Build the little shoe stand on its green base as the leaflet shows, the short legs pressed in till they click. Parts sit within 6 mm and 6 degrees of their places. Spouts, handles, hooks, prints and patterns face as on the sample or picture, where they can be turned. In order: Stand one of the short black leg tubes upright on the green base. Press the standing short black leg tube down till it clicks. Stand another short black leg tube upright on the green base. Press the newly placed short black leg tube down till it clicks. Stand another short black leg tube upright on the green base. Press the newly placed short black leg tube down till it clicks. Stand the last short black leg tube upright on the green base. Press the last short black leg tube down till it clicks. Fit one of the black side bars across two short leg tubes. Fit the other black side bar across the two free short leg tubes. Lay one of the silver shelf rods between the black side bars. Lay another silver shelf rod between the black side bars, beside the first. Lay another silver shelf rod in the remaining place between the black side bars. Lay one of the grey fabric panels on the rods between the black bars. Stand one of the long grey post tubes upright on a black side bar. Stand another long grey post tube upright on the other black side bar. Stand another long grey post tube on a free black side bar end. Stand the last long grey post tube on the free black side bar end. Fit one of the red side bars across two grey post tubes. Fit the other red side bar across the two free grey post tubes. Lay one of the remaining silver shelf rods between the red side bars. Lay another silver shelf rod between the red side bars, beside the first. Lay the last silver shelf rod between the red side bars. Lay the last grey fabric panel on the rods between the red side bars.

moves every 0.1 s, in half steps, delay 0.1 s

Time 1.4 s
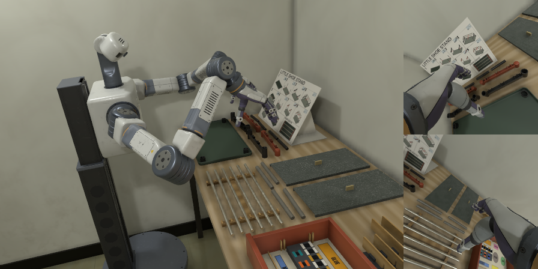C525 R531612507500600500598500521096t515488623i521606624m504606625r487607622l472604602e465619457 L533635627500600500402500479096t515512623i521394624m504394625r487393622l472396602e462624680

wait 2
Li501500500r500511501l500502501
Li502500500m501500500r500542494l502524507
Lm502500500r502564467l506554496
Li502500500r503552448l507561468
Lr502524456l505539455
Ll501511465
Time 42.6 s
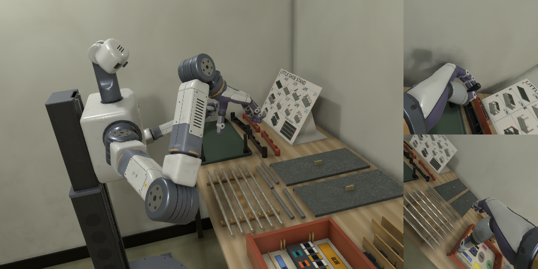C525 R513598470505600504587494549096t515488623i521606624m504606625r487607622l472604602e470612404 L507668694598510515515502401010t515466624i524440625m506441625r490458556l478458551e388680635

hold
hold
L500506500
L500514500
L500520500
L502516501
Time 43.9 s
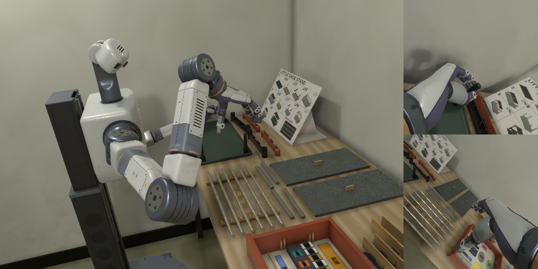C525 R513598470505600504587494549096t515488623i521606624m504606625r487607622l472604602e470612404 L507672694598510515515502401010t515466624i524440625m506441625r490458556l478458551e389682632

L500496500t500502500i500498500m500498500
L500494500t500504500i500496500m500496500
L494486498t500510500i500489500m500489500r500501502l500501501
L486478498t500510500m500490500r500503503l501503503
L480468497503500503500t500507500r500501506l501502505
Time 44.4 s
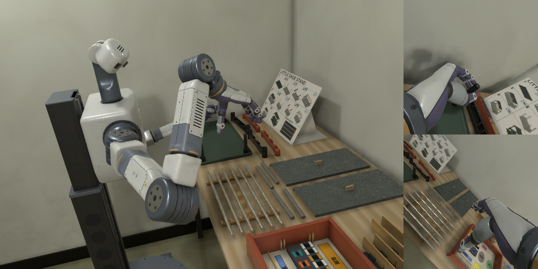C525 R514598470505600504587494549096t515488623i521606624m504606625r487607622l472604602e470612404 L507671694598510515515502401021t515471625i524435625m506436625r490458556l478459551e388681633

L480466497506498510500t500502500i499498500r500501504
L488464492513496520500r500500503
L499466489518496532500r500500502l500499503
L510466486523496544500r500500502
L518466486524496550500r500500502l500500502
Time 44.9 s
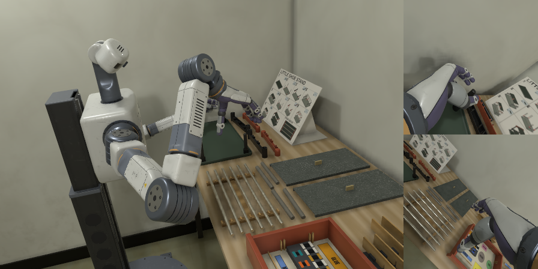C525 R513598470505600504587494549096t515488623i521606624m504606625r487607622l472604602e470612404 L504662692595524519516514402034t515478625i523429625m506429625r490460563l478460557e384671644

L522470487520498555500r500500502l500500501e530420579
L525474490517502559500r500500502l500500501e539412577
L526480497513506559500r500500502l501500501e544412568
L527484501509510558500e549418555
L524490504505516557500
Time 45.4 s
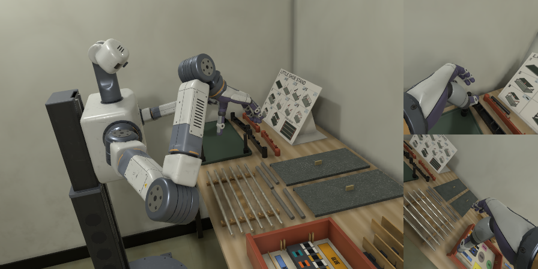C525 R513598470505600504587494549096t515488623i521606624m504606625r487607622l472604602e470612404 L508658690577559525505533406034t515478625i523429625m506429625r490460565l478460559e391655658

L522492510503520557500
L521494514501524556500l500501500
L519498515498528553500
L516502519496532551500
L515504521497536549500
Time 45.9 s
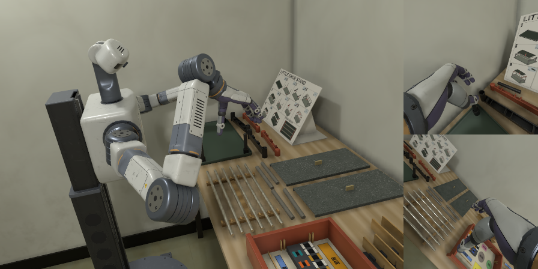C525 R514598470505600504587494549096t515488623i521606624m504606625r487607622l472604602e470612404 L513657693541590514470528409034t515478625i523429625m506429625r490460566l479461559e405640666

L513506522496540545500
L511508522497542543500
L505506518496540536500
L505504512498536529500
L504504509498530522500
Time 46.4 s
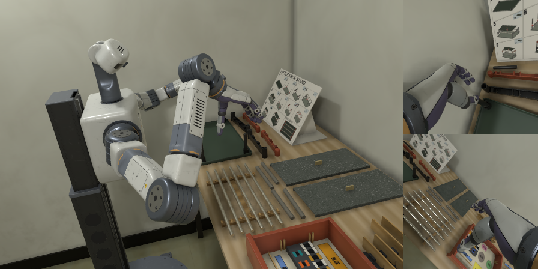C525 R514598470505600504587494549096t515488623i521606624m504606625r487607622l472604602e470612404 L514659697509600502435507424034t515478625i523429625m506429625r490460566l479461559e415637666

L503504505500524516500
L501500502500514508500
L500500500
hold
L500500500500500500500
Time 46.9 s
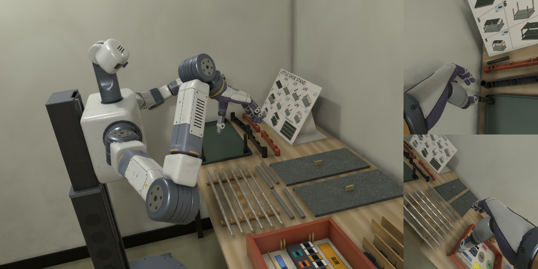C525 R514598470505600504587494549096t515488623i521606624m504606625r487607622l472604602e470612404 L514660698500600500425500434034t515478625i523429625m506429625r490460566l479461559e418636666

hold
hold
L498510499
L498518501
L498522501
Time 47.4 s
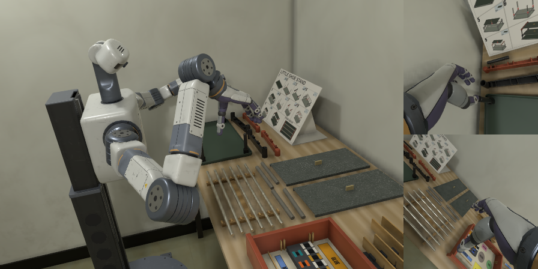C525 R514598470505600504587494549096t515488623i521606624m504606625r487607622l472604602e470612404 L514661698500600500425500434034t515478625i523429625m506429625r490460566l479461559e418636666

L499520502
L500522500
L500526500
L502534501
L501542502t500501500
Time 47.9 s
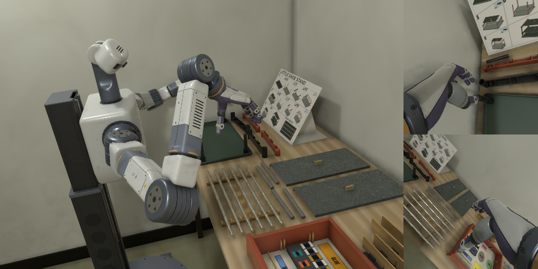C525 R513598469505600505587494549096t515488623i521606624m504606625r487607622l472604602e470612404 L513663698500600501425501434033t515477624i523429625m506429625r490460566l479461559e417637666

L501550504
L501558504
L503566505t500502501
L505574505
L505574505t500503502
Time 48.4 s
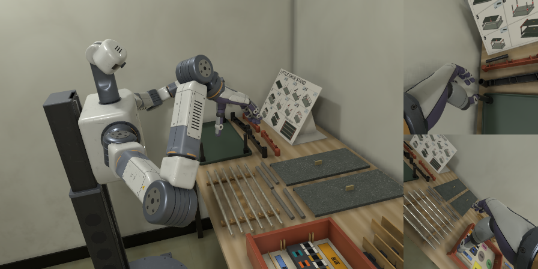C525 R512598468505600505587493549096t515488623i521606624m504606625r487607622l472604602e470612404 L513664698501600500425501434032t515476623i523429625m506429625r490460566l479461559e417638666

Lt500504503
hold
Lt501506503
Lt501506503
L505568505t501501502i500505500m500505500
L505558505
L503544503501500502500t500500501m500505500
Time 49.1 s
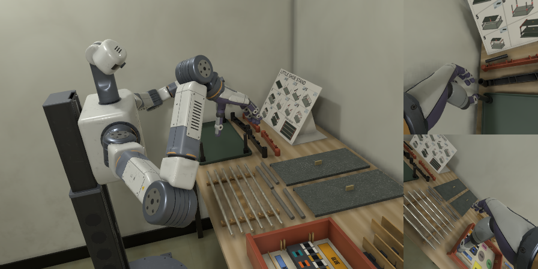C525 R512598468505600505587493549096t515488623i521606624m504606625r487607622l472604602e470612404 L513663697501600499425500434028t514475623i523431625m506431625r490460566l479461559e417638666

L503532503502500501500i500502500
L503520503t501500501
L501508502502500499500t501504501
L500494500t502490498i499507498m500506498r500500499l500500499
L500480500t503474491i498514495m500514494r500500497l500500498
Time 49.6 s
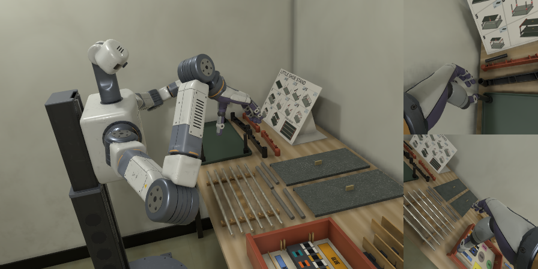C525 R513598470505600504587494549096t515488623i521606624m504606625r487607622l472604602e470612404 L513663698500600499425499434025t515475624i523434625m506434625r490460566l479461559e417638666

L499460498499498498500t505462483i498519492m499518491l501500497
L498440491490496499500t499507503i501493502m500494502r500500501l500500501
L493422481485496502500
L483408472484496504500l500500502
L469398477e504460509
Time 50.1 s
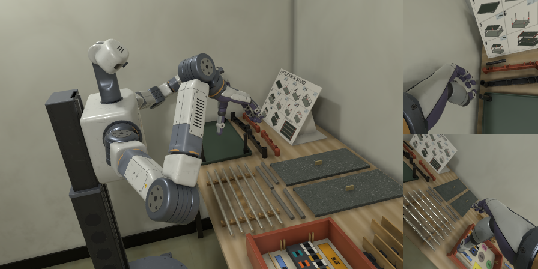C525 R513598470505600504587494549096t515488623i521606624m504606625r487607622l472604602e470612404 L512650695500600492426495433016t515467623i523436625m506437624r490460566l478461559e419635666

L459392491502498501500
L457400505511500499500
L465418515515502498500
L477448515513502497500
L489476509509502498500
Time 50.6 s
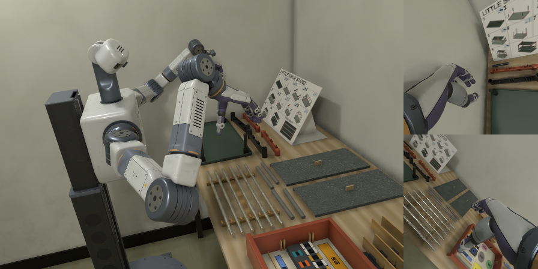C525 R513598470505600504587494549096t515488623i521606624m504606625r487607622l472604602e470612404 L503626695501600498426499432023t515472624i523434625m506435625r490460566l479461559e417625669

hold
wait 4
L502502501
hold
hold
hold
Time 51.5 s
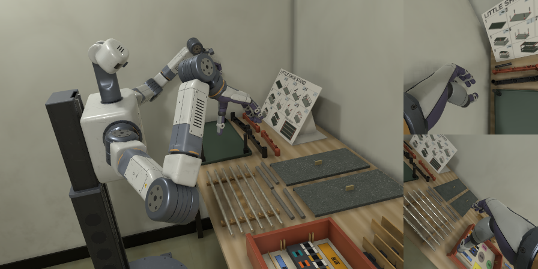C525 R513598470505600504587494549096t515488623i521606624m504606625r487607622l472604602e470612404 L502625695501600500426500433023t515472624i523434625m506435625r490460566l479461559e417625669

hold
B500502494
B500504484
B500506471
B500508460
B500511450
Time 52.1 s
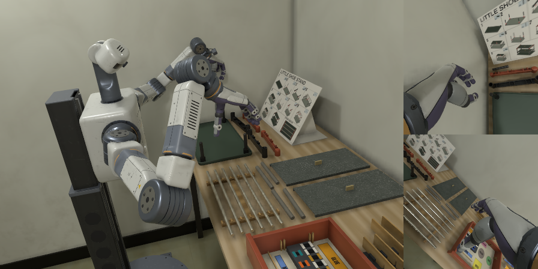C525 R510598465505600504590494544096t515488623i521606624m504606625r487607622l472604602e460612401 L512625691501600499422500437023t515472624i523434625m506435625r490460566l479461559e427625669

B499513441
B498515433
B497516426
B496517423
B495518419
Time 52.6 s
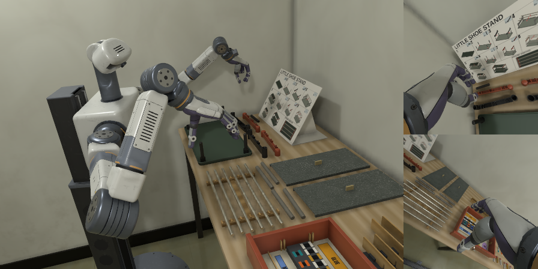C525 R493598449506600503597494524096t515488623i521606624m504606625r487607622l472604602e433612397 L541625670501600499411500454023t515472624i523434625m506435625r490460566l479461559e452625667

B495517420
B494516420
B492515424
B492514428
B493513435
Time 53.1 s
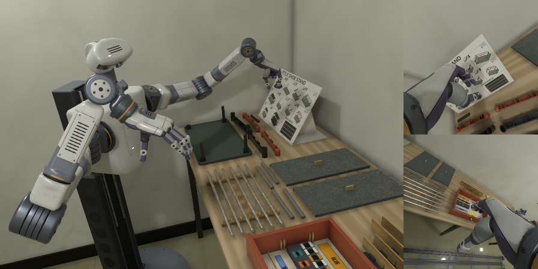C525 R462598434506600501600494495096t515488623i521606624m504606625r487607622l472604602e389612401 L572626631500600499402500482023t515472624i523434625m506435625r490460566l479461559e485625653

B493511442
B493508452
B495506463
B497504474
B498502486
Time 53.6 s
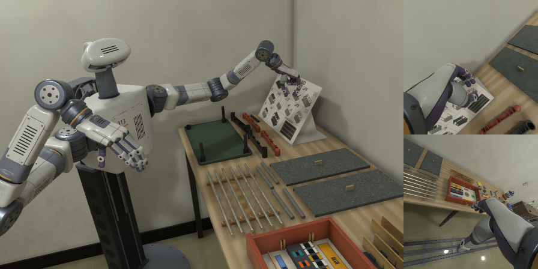C525 R435598428507600500597494475096t515488623i521606624m504606625r487607622l472604602e357612411 L584625598500600499400500503023t515472624i523434625m506435625r490460566l479461559e505625638

hold
hold
hold
hold
hold
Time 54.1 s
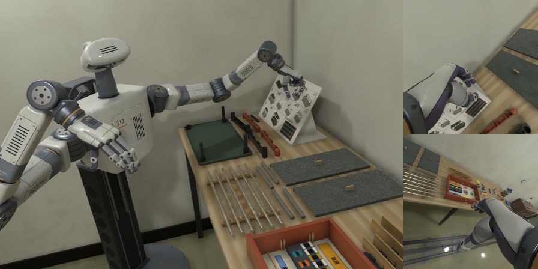C525 R434598428506600500596494473096t515488623i521606624m504606625r487607622l472604602e356612412 L585625596500600499400500504023t515472624i523434625m506435625r490460566l479461559e505625637

L489504524506494502500
L477508552511486505500
L467518582513482506500
L463528598513482506500
L459540611512482503500
L458546615510484503500
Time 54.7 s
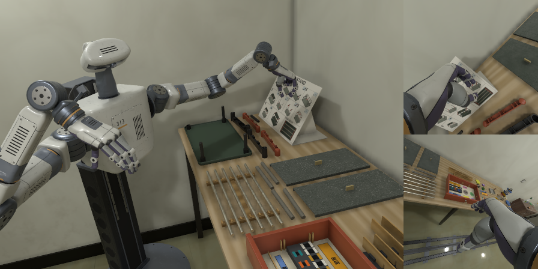C525 R434598428506600500596494473096t515488623i521606624m504606625r487607622l472604602e356612412 L579629610497600507400497494023t515472624i523434625m506435625r490460566l479461559e498622647

L460550615508486502500e383348584
L460552615506486502500e394356552
L461560618502486499500
L466564617501488498500
L470568616501492498500
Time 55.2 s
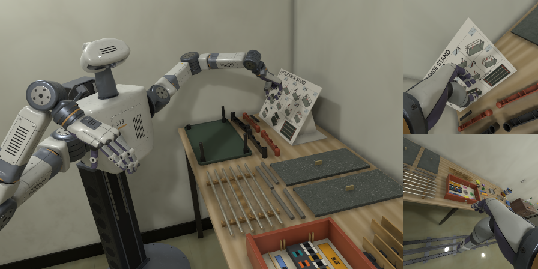C525 R434598428506600500596494473096t515488623i521606624m504606625r487607622l472604602e357612412 L568643641494599513402497480023t515472624i523434625m506435625r490460566l479461559e469589665

L471570614501492498500
L471574612499492498500
L472576609497494497500
L475580605495494496500
L478582602495496496500
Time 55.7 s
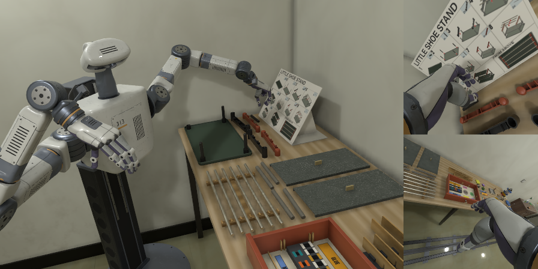C525 R434598428506600500596494473096t515488623i521606624m504606625r487607622l472604602e357612412 L560661669496599511403499474023t515472624i523434625m506435625r490460566l479461559e460586667

L481578590495496496500
L485572577497498497500
L489562555497498497500
L494548538
L497528518
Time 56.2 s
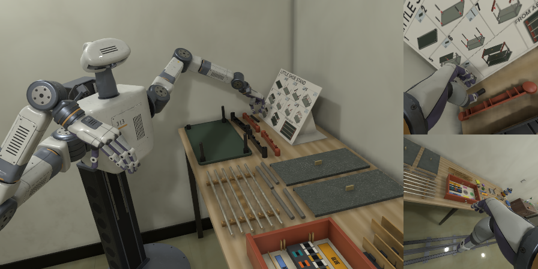C525 R434598428506600500596494473096t515488623i521606624m504606625r487607622l472604602e357612412 L556679688498600506404500472023t515472624i523434625m506435625r490460566l479461559e462592668

L498510506
L500500500502500501500
hold
L500500500
L500510500
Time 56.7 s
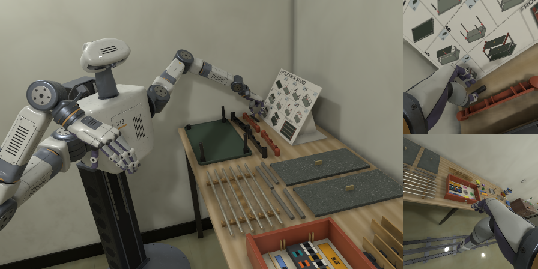C525 R434598428506600500596494473096t515488623i521606624m504606625r487607622l472604602e357612412 L556681689498600507404500472023t515472624i523434625m506435625r490460566l479461559e463592668

L500526500
L501538498
L501538498
L500530500
L499522502
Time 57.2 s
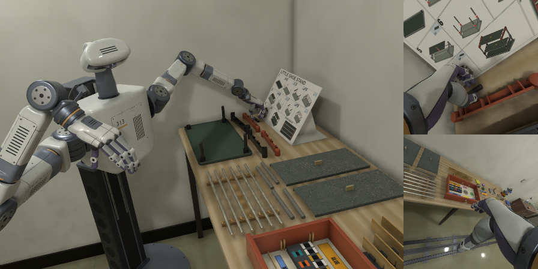C525 R434598428506600500596494473096t515488623i521606624m504606625r487607622l472604602e357612412 L556687689498600507404500471023t515472624i523434625m506435625r490460566l479461559e465594668

L499514502
L500506500
hold
hold
Lt500495500i500504500m500504500
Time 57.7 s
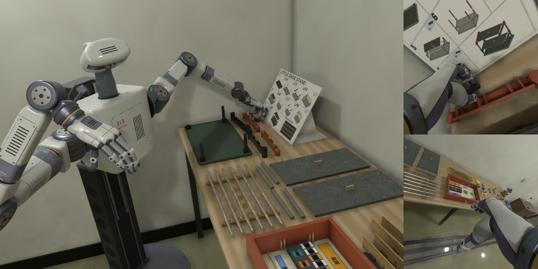C525 R434598428506600500596494473096t515488623i521606624m504606625r487607622l472604602e357612412 L556690689498600507404500471023t515472624i523434625m506435625r490460566l479461559e467596668

hold
Lt500495500i500505500m500504500
Lt500495500i500505500m500504500
Li500505500m500504500
Lt500501500i500506500m500499500
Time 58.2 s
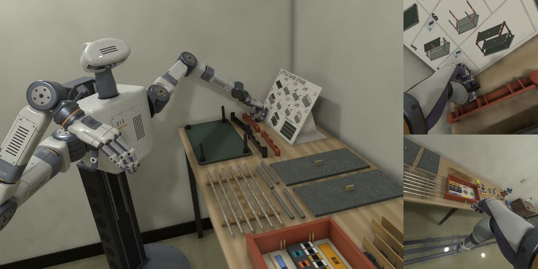C525 R434598428506600500596494473096t515488623i521606624m504606625r487607622l472604602e357612412 L556690689498600507404501471013t515467625i524438626m506439625r490460566l479461559e467596668

Lt500496499i500503499m500502499
Lt501488496i499505498m500505498r500499498l500499499
Lt502481494i499507497m500508497r500500497l501500497
Lt502481494i498508497
Li498509497m499508497r500500497l501499497
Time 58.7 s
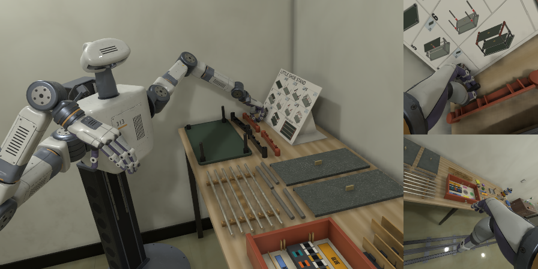C525 R434598428506600500596494473096t515488623i521606624m504606625r487607622l472604602e357612412 L556690689498600507404501471011t515465624i524439626m507439625r490460563l479461557e467596668

Lt502483494m499509496r500500497l501500498
L500500500l500500498
L500490500r500500497l500500498
L499474502498500499500
L497452503492496492500r500499497l500499498
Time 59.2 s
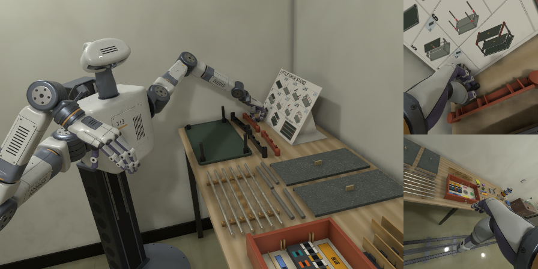C525 R434598428506600500596494473096t515488623i521606624m504606625r487607622l472604602e357612412 L556689689498600507404500472010t515465624i523439626m506440625r490460560l479460554e466595668

L494432507486492484500
L489412511478486475500
L486396519473482472500r499499499l500499499
L483388522470482473500
L482390522471482476500
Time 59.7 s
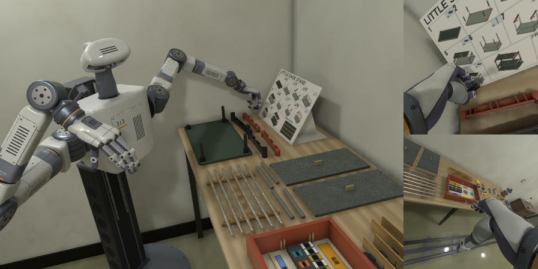C525 R434598428506600500596494473096t515488623i521606624m504606625r487607622l472604602e357612412 L554666692518598490409512459010t515465624i523439626m506440625r490459557l478459552e449590671

L483404518477486479500t501484494i499509497r500499499l500499499
L486424515481488485500
L492456508488492492500
L499482504
hold
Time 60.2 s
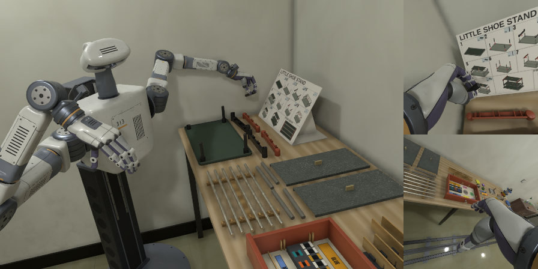C525 R434598428506600500596494473096t515488623i521606624m504606625r487607622l472604602e357612412 L552650694530593479415516449010t515465624i524439625m506440625r490458556l478458551e439590672

hold
hold
B501498502
B506493508
B514486517
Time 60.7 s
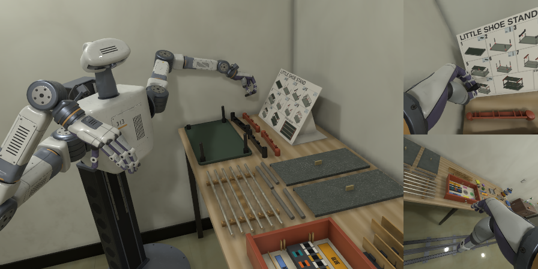C525 R435597428506600500596494474096t515488623i521606624m504606625r487607622l472604602e358612410 L550650695530593479416516449010t515465624i524439625m506440625r490458556l478458551e438590671

B523478527
L502498494 B529470535
B534462542
B537456548
B540451553
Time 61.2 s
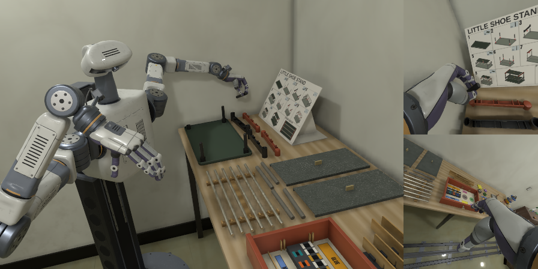C525 R453598414506600500599494485096t515488623i521606624m504606625r487607622l472604602e375612392 L537650693532593482422516440010t515465624i524439625m506440625r490458556l478458551e430590659

B540447556
B539442559
B536442558
B533442556
B529443553
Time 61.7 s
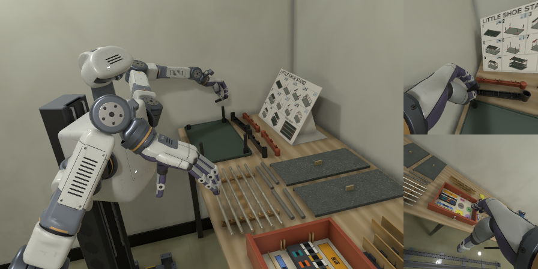C525 R483598394506600502600494506096t515488623i521606624m504606625r487607622l472604602e412612357 L508650684535593490436516425010t515465624i524439625m506440625r490458556l478458551e411590630

B524447549
B519454543
B515462535
B510470527
B506479518
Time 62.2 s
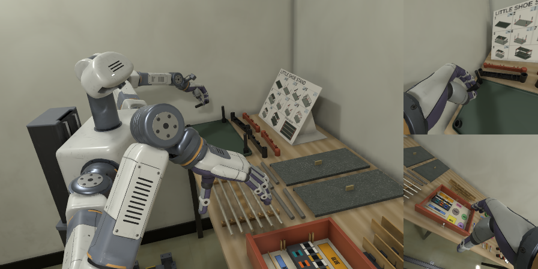C525 R505598381505600503597494522096t515488623i521606624m504606625r487607622l472604602e442612332 L484650672536593495449516416010t515465624i524439625m506440625r490458556l478458551e395590601

B503490509
hold
hold
hold
hold
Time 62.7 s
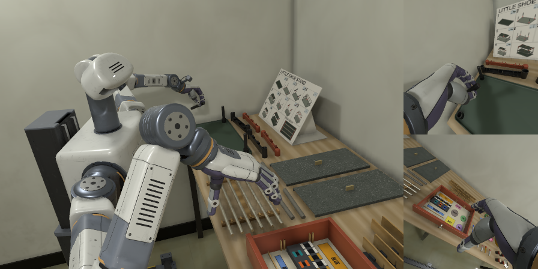C525 R507598380506600503597494524096t515488623i521606624m504606625r487607622l472604602e448612328 L479650670536593496451516414010t515465624i524439625m506440625r490458556l478458551e392590595

hold
L498500499498492491500
L494504507497484482500
L489512511494476476500
L486514513494472469500
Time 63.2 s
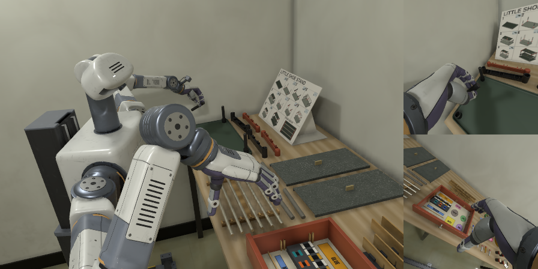C525 R507598380506600503597494524096t515488623i521606624m504606625r487607622l472604602e448612328 L479650671544590498458518411010t515465624i524439625m506440625r490458556l478458551e391590595

L481520516494468463500
L476524518493466459500
L469526521493466459500
L466526520495468457500
L462526518496470455500
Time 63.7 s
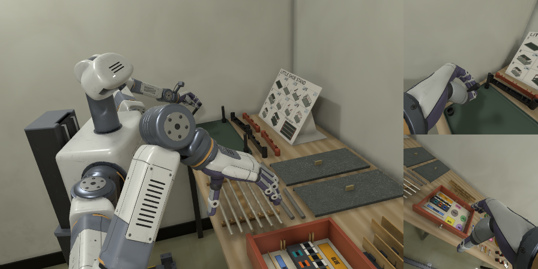C525 R507598380506600503597494524096t515488623i521606624m504606625r487607622l472604602e448612328 L473656676572569510494521402010t515465624i524439625m506440625r490458556l478458551e391588594

L458526517496472455500e466558497
L453526518496472455500e457576492
L452524516496474453500e458580488
L453524514494476453500
L453522512494480453500
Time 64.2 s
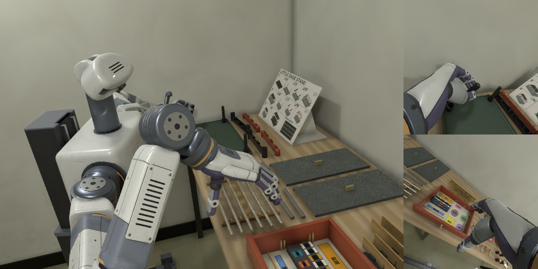C525 R507598380506600503597494524096t515488623i521606624m504606625r487607622l472604602e448612328 L463661680589537527524514404010t515465624i524439625m506440625r490458556l478458551e381605591

L460518510495482457500
L467516506496486464500
L481510503495490472500
L487508501496492478500
L496504501497496487500
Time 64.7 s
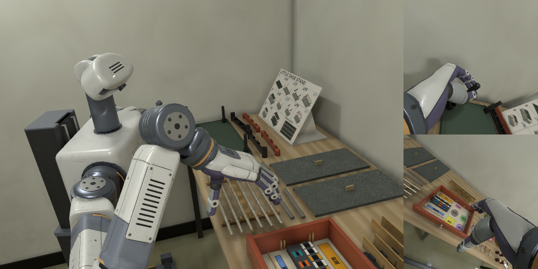C525 R507598380506600503597494524096t515488623i521606624m504606625r487607622l472604602e448612328 L456663682592511537537501407010t515465624i524439625m506440625r490458556l478458551e376620588

L498502499
hold
hold
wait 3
L499498502
hold
